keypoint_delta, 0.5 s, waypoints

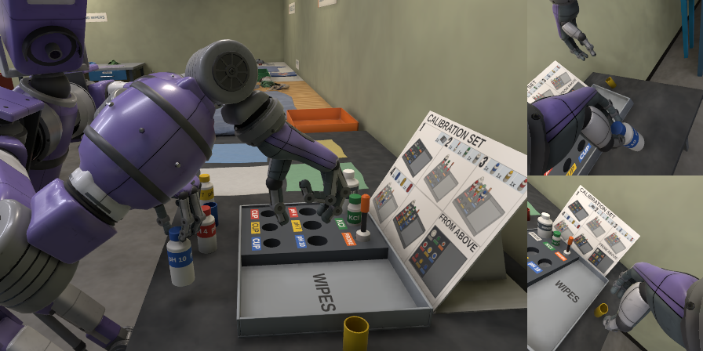R 49 246 495, 0 100 0, 98 0 21, 44, tips 15 17 124, 24 76 125, 6 76 125, -10 40 66. L -161 332 614, 0 100 1, -90 -1 43, 20, tips 15 -28 124, 24 -63 125, 6 -62 125, -10 -41 59. Base. Camera 480, -1 36 93, 100 3 0

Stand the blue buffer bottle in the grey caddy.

R500500500504501501496501499t500500500i500500500m500500500r500500500 L569477539513500491487499507t502480494i498510497m500509496r500499498 B500500500
